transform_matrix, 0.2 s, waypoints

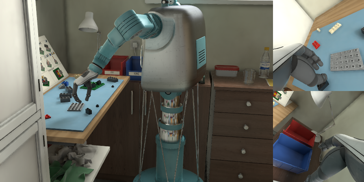R 300 -468 284, 0 0 -100, 100 0 0, 96, tips 15 -12 123, 21 106 124, 4 106 125. L 261 489 69, 0 0 -100, -54 -84 0, 22, tips 15 -29 124, 21 -66 125, 4 -66 125. Base. Camera -590 1696 557, 41 -86 -29, -90 -43 0
right matrix: 0.000 1.000 0.000 0.300 1.000 0.000 0.001 -0.468 0.001 0.000 -1.000 0.284; gripper: 0.096; thumb: 0.015 -0.012 0.123; index: 0.021 0.106 0.124; middle: 0.004 0.106 0.125
left matrix: 0.840 -0.543 0.003 0.261 -0.543 -0.840 0.000 0.489 0.002 -0.001 -1.000 0.069; gripper: 0.022; thumb: 0.015 -0.029 0.124; index: 0.021 -0.066 0.125; middle: 0.004 -0.066 0.125
base: 0.000 0.000 0.000

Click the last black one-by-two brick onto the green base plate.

right matrix: 0.000 1.000 0.000 0.300 1.000 0.000 0.000 -0.468 0.000 0.000 -1.000 0.284
left matrix: 0.881 -0.473 -0.001 0.235 -0.473 -0.881 0.000 0.499 -0.001 0.001 -1.000 0.059; thumb: 0.015 -0.028 0.124; index: 0.021 -0.065 0.125
